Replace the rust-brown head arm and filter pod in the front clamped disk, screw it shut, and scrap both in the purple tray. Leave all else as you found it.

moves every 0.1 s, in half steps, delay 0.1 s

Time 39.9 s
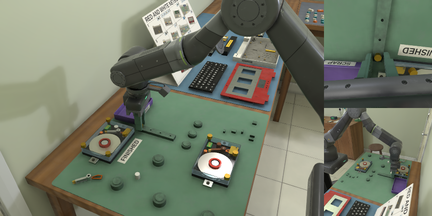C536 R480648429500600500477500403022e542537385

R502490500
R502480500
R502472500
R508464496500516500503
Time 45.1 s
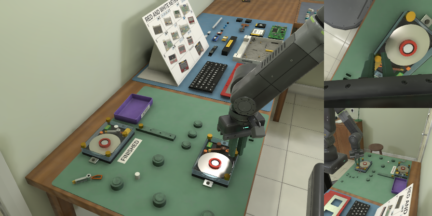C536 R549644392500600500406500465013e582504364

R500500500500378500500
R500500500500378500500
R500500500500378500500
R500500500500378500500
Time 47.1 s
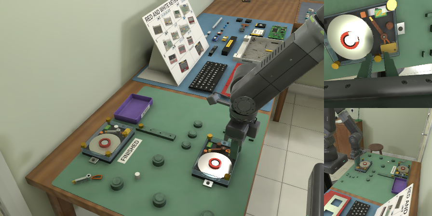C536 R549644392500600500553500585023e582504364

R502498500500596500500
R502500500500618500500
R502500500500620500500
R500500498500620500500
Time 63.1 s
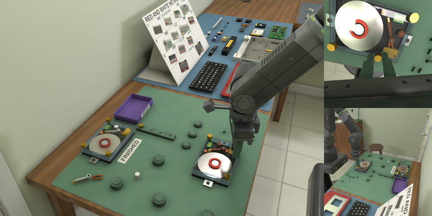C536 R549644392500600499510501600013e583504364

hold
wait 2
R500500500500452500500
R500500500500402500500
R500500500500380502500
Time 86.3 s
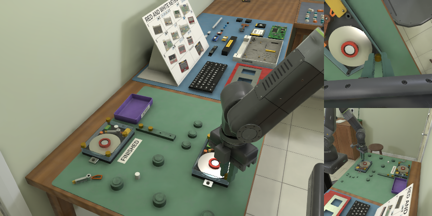C536 R539644371500600500568500427013e580504353

R500500500500378500500
R500500500500378500500
R500500500500378500500
R502500500500378500500
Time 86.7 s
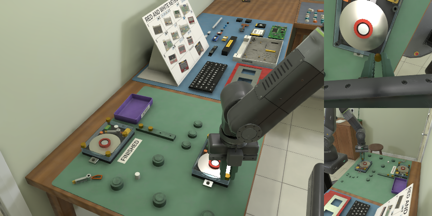C536 R539644371500600500600500508013e580504353

R502500500500378500500
R502500500500378500500
R502500500500386500510
R502500500500428500508
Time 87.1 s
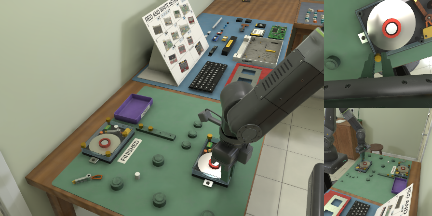C536 R539644371500600500556500583013e580504353

R502500500500472500500
hold
R500500500500508500500
R500500500500550500500
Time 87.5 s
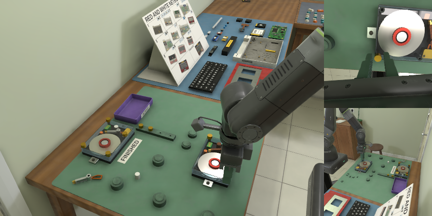C536 R539644371500600500527500596021e580504353

R500498500500594500500
R502498500500618502500
R502500500500622502500
R502500500500622500500
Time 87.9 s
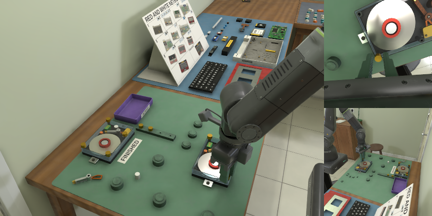C536 R539644371500600500575500567021e580504353

R500500500500620500500
R500498500500620500500
R502498500500622500500
R502500500500622500500
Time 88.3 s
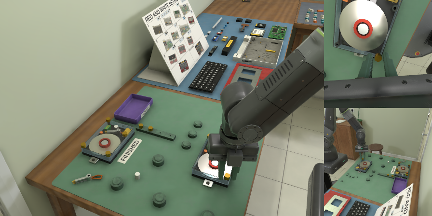C536 R539644371500600500599500484021e580504353

R502500500500622500500
R500500500500620500500
R500498500500620500500
R502500500498622500500
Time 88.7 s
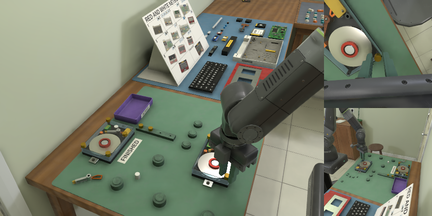C536 R539644371500600500540500408021e580504353

R502500500500622500500
R502500500500622500500
R500498500500622500500
R500498500500622500500
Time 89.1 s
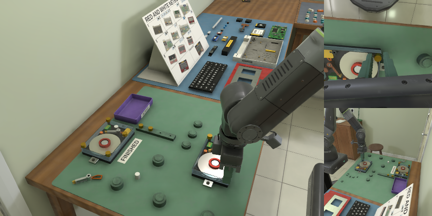C536 R539644371500600500463500407021e580504353

R502500500500620500500
R502500500500620500500
R502500502500622500500
R500500500500622500500
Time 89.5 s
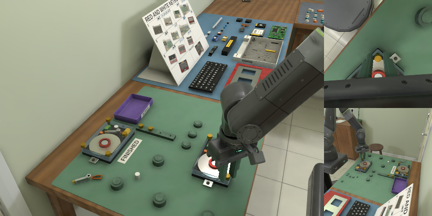C536 R539644371500600500405500470021e580504353

R500500500500620502500
R502498500500620502500
R502498500500622500500
R502498500500622500500
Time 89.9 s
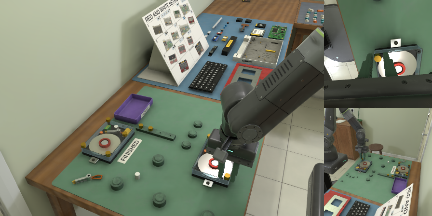C536 R539644371500600500417500555021e580504353

R500500500500614500479
R502500500500576500500
R500500500500534500500
hold
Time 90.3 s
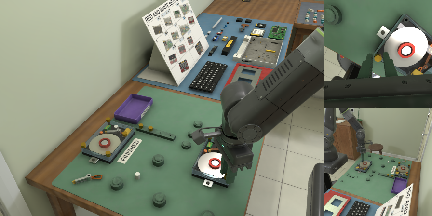C536 R539644371500600500478500598021e580504353

hold
R502498500500500500500
hold
hold
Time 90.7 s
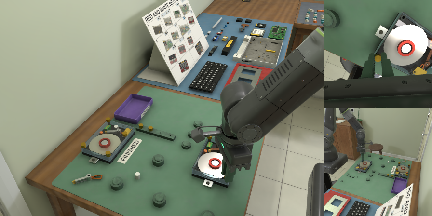C536 R539644371500600500482500598013e580504353

hold
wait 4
R502498500500450500500
R502498500500400500500
R502498500500380500500
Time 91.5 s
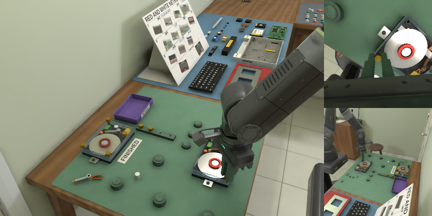C536 R539644371500600500459500591013e580504353

R502498500500380500500
R502498500500378500500
R502498500500378500500
R502498500500378500500
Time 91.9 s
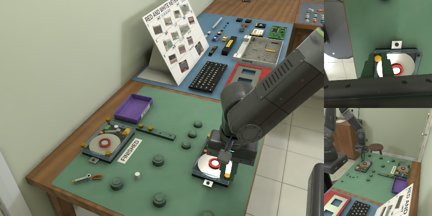C536 R539644371500600500401500514013e580504353

R502498500500378500500
R502498500500378500500
R502498500500378500500
R502498500500378500500
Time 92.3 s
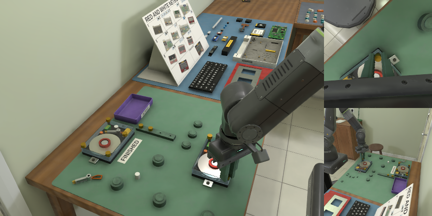C536 R539644371500600500427500432013e580504353

R502498500500378500500
R502498500500378500500
R502498500500378500500
R502498500500378500500
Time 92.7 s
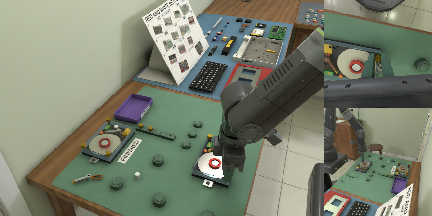C536 R539644371500600500508500400013e580504353

R502498500500378500500
R502498500498378500500
R502498500500378500500
R502498500500378500500
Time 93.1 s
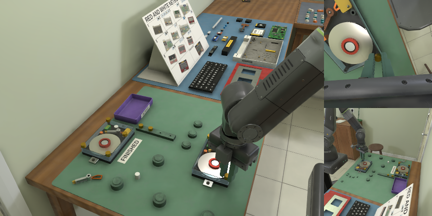C536 R539644371500600500576500435013e580504353

R502498500500378500500
R502498500500378500500
R502498500500378500500
R502498500500378500500
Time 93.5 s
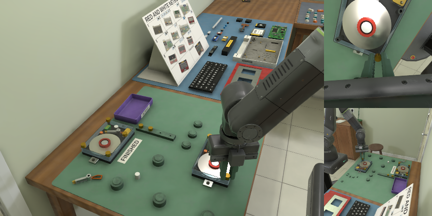C536 R539644371500600500598500519013e580504353

R502498500500378500500
R502498500500378500500
R502498500500386500510
R502498500500426500508
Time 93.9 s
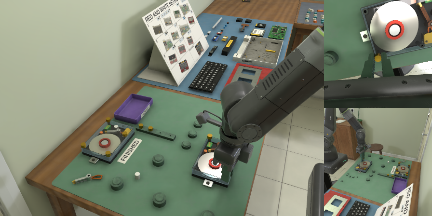C536 R539644371500600500547500588013e580504353

hold
hold
hold
hold
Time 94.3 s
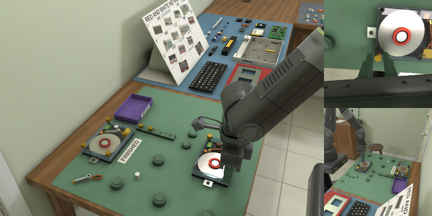C536 R539643371500600500527500596021e580504353

R502500500500508500500
R502500500500550500500
R502500500500594500500
R500498500500616500500
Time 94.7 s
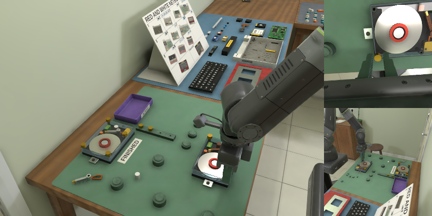C536 R540644371500600500558500581021e580504353

R500498500500620500500
R500500500500622500500
R502500500500622500500
R502500500500622500500
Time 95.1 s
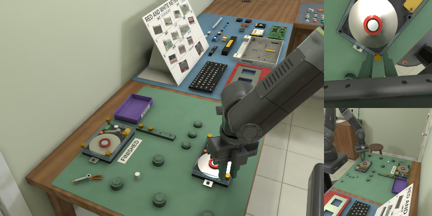C536 R540644371500600500600500506021e580504353

R502498500500620500500
R500498500500620500500
R500500500500622500500
R502500500500622500500
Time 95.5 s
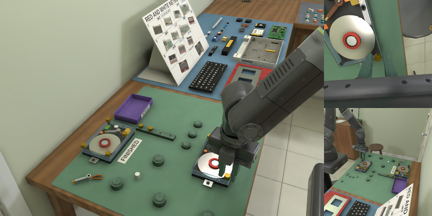C536 R539643371500600500567500426021e581504353

R502500500500622500500
R502498500500620500500
R500498500500620500500
R500500500500622500500
